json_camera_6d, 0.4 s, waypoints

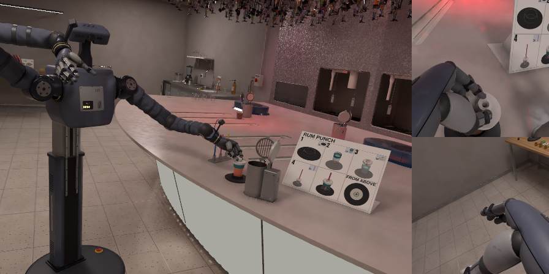R -418 -215 1141, 76 65 4, -19 27 -94, 96, tips 15 -12 123, 21 106 124, 4 106 125, -13 107 122, -28 104 102. L 167 106 1669, 46 81 -36, -70 8 -71, 9, tips 15 -30 124, 16 -62 126, 7 -45 63, -10 -43 56, -22 -42 51. Base. Camera 584, 10 -97 -23
{"right": {"position": [-0.418, -0.215, 1.141], "rotation": [0.623, -0.709, -0.331, -0.189, 0.274, -0.943], "gripper": 0.096, "thumb": [0.015, -0.012, 0.123], "index": [0.021, 0.106, 0.124], "middle": [0.004, 0.106, 0.125], "ring": [-0.013, 0.107, 0.122], "little": [-0.028, 0.104, 0.102]}, "left": {"position": [0.167, 0.106, 1.669], "rotation": [0.545, -0.578, -0.607, -0.701, 0.082, -0.708], "gripper": 0.009, "thumb": [0.015, -0.030, 0.124], "index": [0.016, -0.062, 0.126], "middle": [0.007, -0.045, 0.063], "ring": [-0.010, -0.043, 0.056], "little": [-0.022, -0.042, 0.051]}, "base": [0.000, 0.000, 0.000]}

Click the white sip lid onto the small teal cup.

{"right": {"position": [-0.418, -0.216, 1.141], "rotation": [0.623, -0.709, -0.331, -0.189, 0.274, -0.943], "gripper": 0.096, "thumb": [0.015, -0.012, 0.123], "index": [0.021, 0.106, 0.124], "middle": [0.004, 0.106, 0.125], "ring": [-0.013, 0.107, 0.122], "little": [-0.028, 0.104, 0.102]}, "left": {"position": [0.167, 0.114, 1.671], "rotation": [0.542, -0.578, -0.609, -0.696, 0.096, -0.711], "gripper": 0.000, "thumb": [0.018, -0.047, 0.119], "index": [0.019, -0.044, 0.120], "middle": [0.007, -0.045, 0.063], "ring": [-0.010, -0.044, 0.055], "little": [-0.022, -0.042, 0.051]}, "base": [0.000, 0.000, -0.001]}
